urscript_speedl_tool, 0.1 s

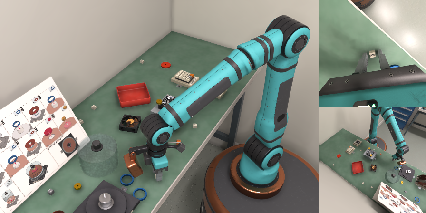R -15 997 795, 0 100 0, 31 0 -95, 30. Base. Camera 1817, 0 65 76, 100 1 0

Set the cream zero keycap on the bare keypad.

speedl(in_tool([0.000, 0.000, 0.000, 0.00, 0.00, 0.00]), a=5)
rq_move(186)
set_base([0.000, 0.000, 0.00])
